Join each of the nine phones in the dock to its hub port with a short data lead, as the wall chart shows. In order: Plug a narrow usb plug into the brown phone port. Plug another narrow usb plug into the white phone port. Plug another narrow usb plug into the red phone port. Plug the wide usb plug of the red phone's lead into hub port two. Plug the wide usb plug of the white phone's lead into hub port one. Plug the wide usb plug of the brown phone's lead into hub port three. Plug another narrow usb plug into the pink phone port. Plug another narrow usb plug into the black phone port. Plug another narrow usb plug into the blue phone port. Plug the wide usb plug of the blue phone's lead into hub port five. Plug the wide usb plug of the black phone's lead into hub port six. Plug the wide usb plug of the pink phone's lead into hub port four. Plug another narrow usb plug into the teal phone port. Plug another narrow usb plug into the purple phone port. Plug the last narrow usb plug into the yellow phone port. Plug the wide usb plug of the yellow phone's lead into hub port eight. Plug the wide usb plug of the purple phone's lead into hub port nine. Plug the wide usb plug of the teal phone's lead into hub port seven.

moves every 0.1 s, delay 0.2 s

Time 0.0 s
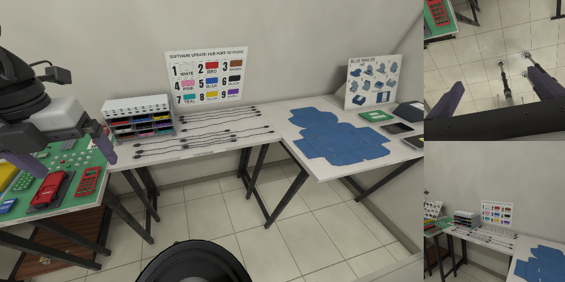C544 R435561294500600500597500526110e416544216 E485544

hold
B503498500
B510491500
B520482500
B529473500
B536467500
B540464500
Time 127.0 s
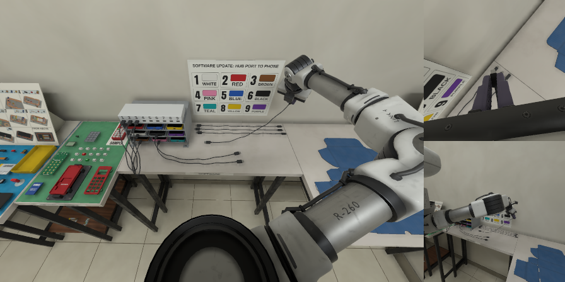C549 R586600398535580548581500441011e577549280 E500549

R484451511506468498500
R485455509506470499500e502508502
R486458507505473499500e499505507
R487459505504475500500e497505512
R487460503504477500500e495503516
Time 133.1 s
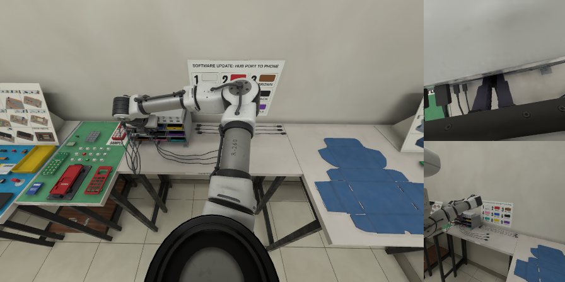C548 R430627378502586550600498499011e517558334 E500549

R500501501502500500500
hold
hold
hold
hold
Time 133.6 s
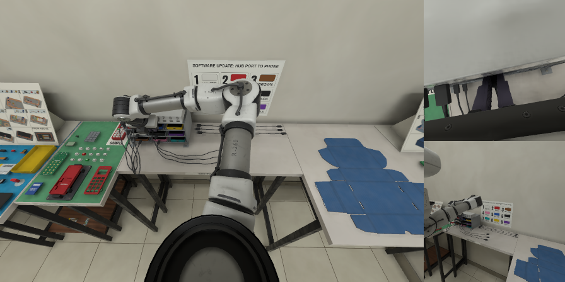C549 R430627377502586551600498499011e517558333 E500549

hold
R500500500
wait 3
R500500500500500500510
R500500501501500500509
hold
hold
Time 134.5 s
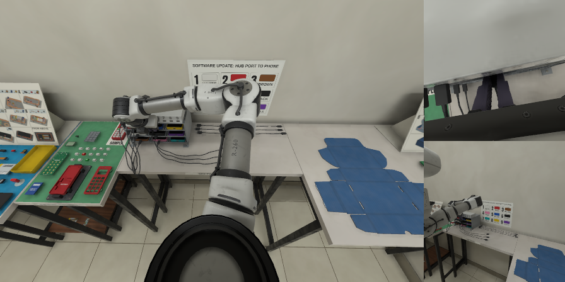C549 R430627377502586551600498499012e517558333 E500549

hold
hold
R500497497
R500487490
R501477482499500501500
R502470474495501502500e508482493
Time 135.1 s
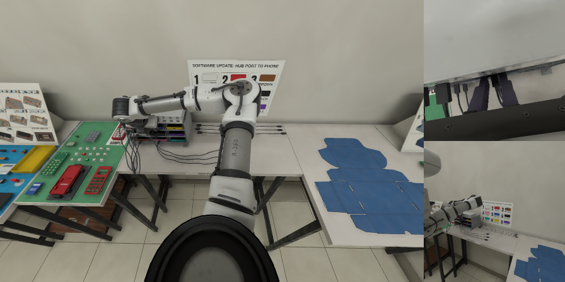C549 R430626377502586552600498499020e518558333 E500549

R513473473492503501510
R537484480494508501500
R559496490497512501500e548495481
R569504496499513501500e553496476
R571507499500514500500e551498473
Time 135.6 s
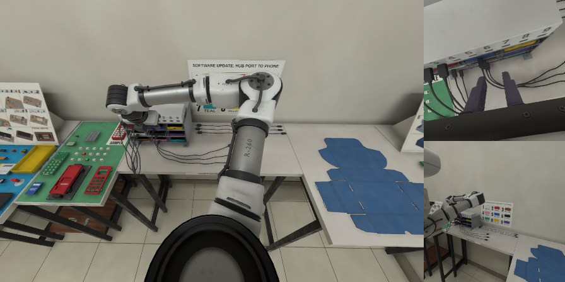C549 R441614366503589545600501491030e526551329 E500549

R570508500501515499500e548500471
R570509501500517499500e544502470
R569511504499522500500e537503472
R567514508497527501500e529505477
R561516512496531502500e521508484
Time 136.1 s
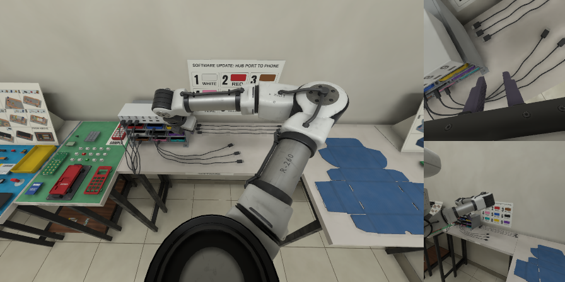C549 R477618366515589543594501465030e552550315 E500549

R556517513496533503500e515512490
R552517514497533503500e511511493
R549518513497530503500e510513494
R543521511498524503500e510515494
R537525507498518503500e510517494
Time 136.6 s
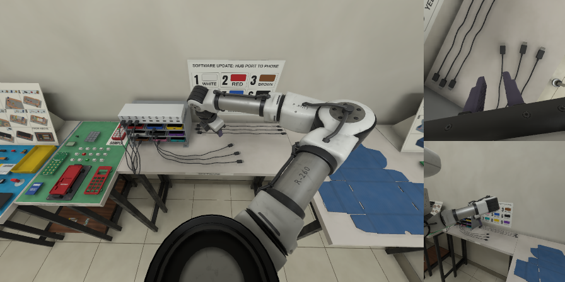C549 R507626372530592524560502420030e563555306 E500549

R530527505499512502500e509515494
R524527503500507501500
R517522502
R510515501
R505507500
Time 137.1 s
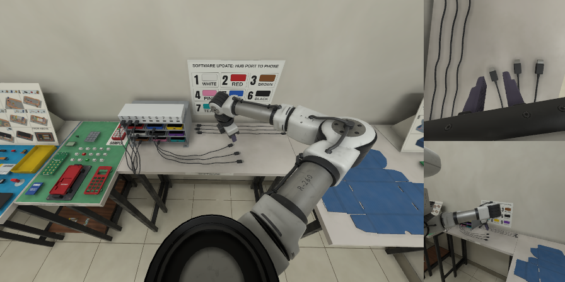C549 R524640375531594514538501407030e567563303 E500549

hold
hold
hold
R494510503499497499500
R488520504499495499500
R489523504499495499500e493510510
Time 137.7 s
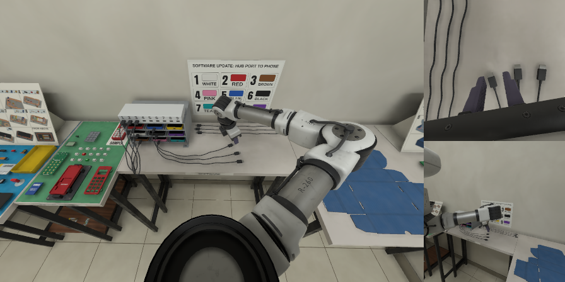C549 R526642375531594514538502408030e569566302 E500549

R494520502500496500500e495509507
R498517501500498500500e498507503
R499515500
R499510501
R500503501500500500470
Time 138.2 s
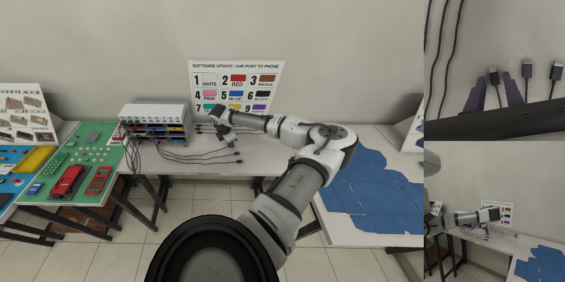C549 R522652376531594515544500410030e566571306 E500549

R500502500
hold
hold
hold
hold
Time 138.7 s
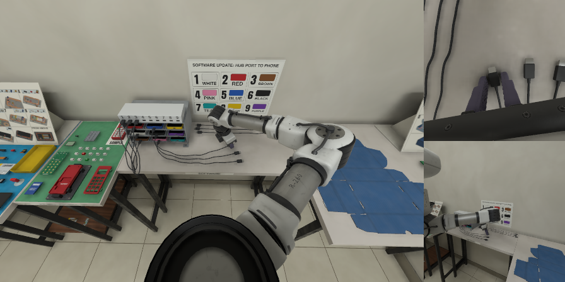C549 R522654376531594515545500410016e566571307 E500549

hold
hold
R497487501
R493470500
R486453498500497500500e497473499
R477446496500494500500e494469501
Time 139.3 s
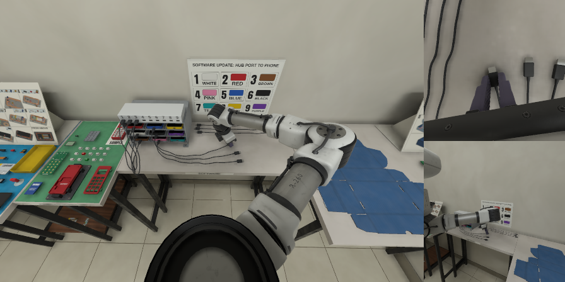C549 R521650377531594515545500410015e566571307 E500549

R466447494500490500500e490471504
R456454491500486500500e487476507
R449461489500483500500e483481511
R445465488500481500500e480482513
R442468487499480500500e477484515
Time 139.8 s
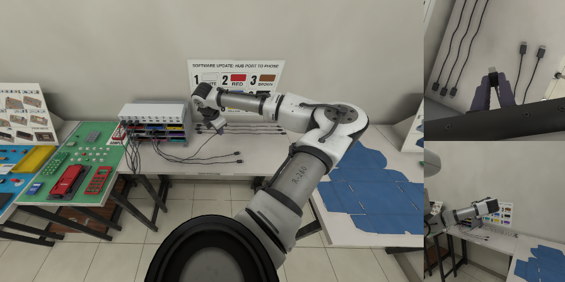C549 R504626373528594521559500419015e562558308 E500549

R442469486499479500500e474485516
R441471487500479500500e472487517
R439473489500479500500e469490519
R437478491500478500500e464491520
R436484495500477500500e461495521
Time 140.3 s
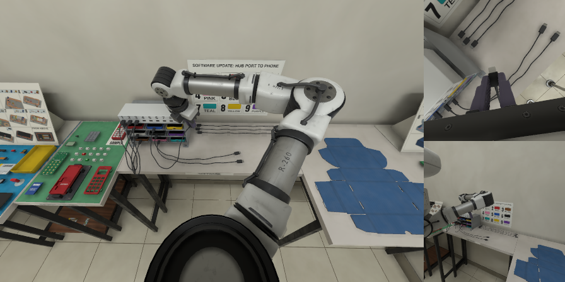C549 R474609367519594529584500446015e549549316 E500549

R436493499500476500500e459500521
R438502503501477500500e459506520
R446508505501480500500e463508517
R457511507501484500500e470509513
R472516509501490500500
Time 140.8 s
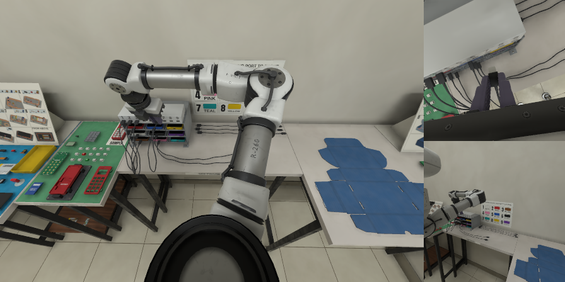C549 R441605365507594534599498484015e529547327 E500549

R484520511500494500500
R493520512500497501500
R497517509
R500510505
hold
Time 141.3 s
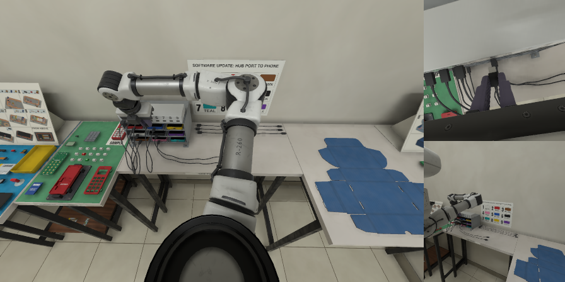C549 R430613370502594535600499499015e518554332 E500549

hold
hold
hold
hold
R500500501
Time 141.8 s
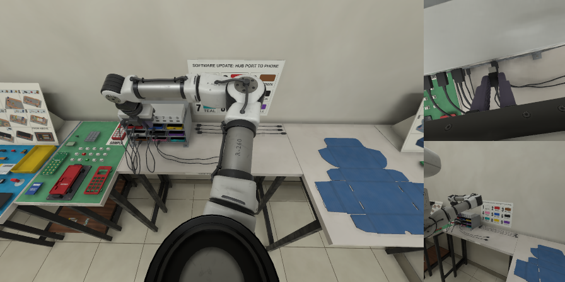C549 R430615371502594535600499499015e518555332 E500549

R501499502
R501499503
R501499503
R500500503
R500500504
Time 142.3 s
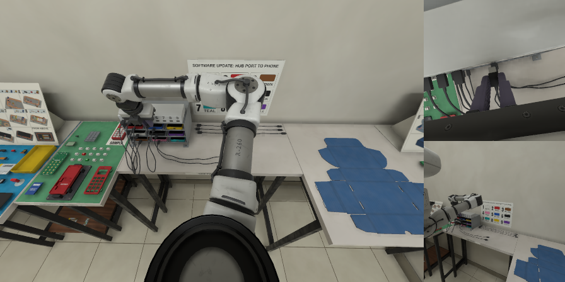C549 R430615372502594535600499499015e519555332 E500549

R500500504
R500500504
R500500504
R500500505
R500500506
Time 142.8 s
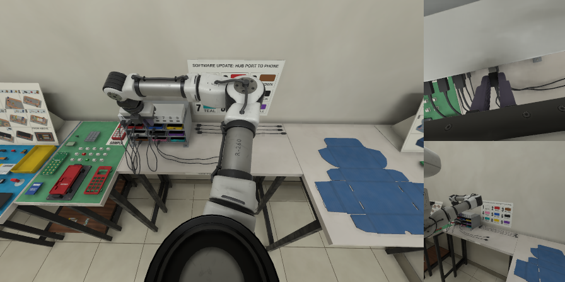C549 R430615374502594535600499499015e518556333 E500549

R500500506
R500500508
R500500508e499495499
R500500509502500500500e499495499
R500500510e499499500
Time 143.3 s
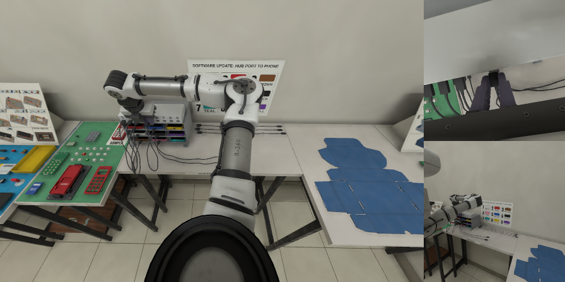C548 R430615375502594534600498499015e518556333 E500549

R500500509
R500500510
R500500512
R500501501501500500500
hold
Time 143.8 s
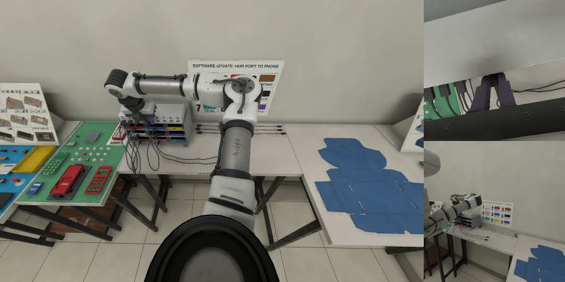C548 R430615376502594533600498499015e517556333 E500549

hold
hold
R500501502501500500500
hold
R500500500500500500500
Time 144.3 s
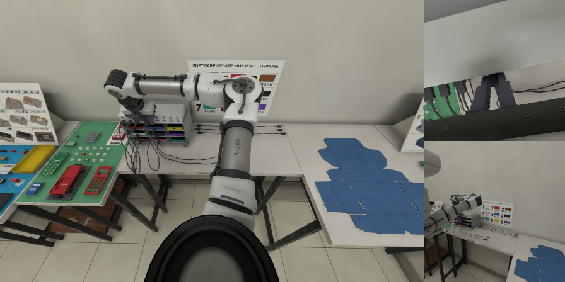C549 R430615376502594534600498499015e517556333 E500549

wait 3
R500500500500500500510
R500500501501500500506
hold
R500500501501500501500
hold
R500500500501500500500
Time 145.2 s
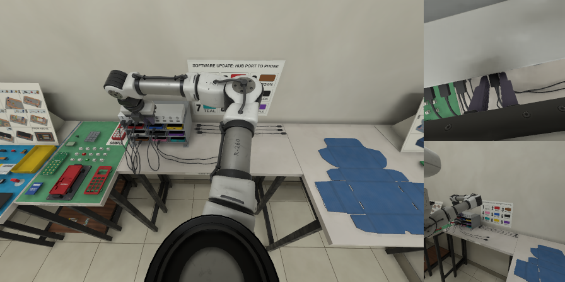C549 R430615376502594535600498499021e517556333 E500549

hold
hold
R500498499
R500488494
R500477487
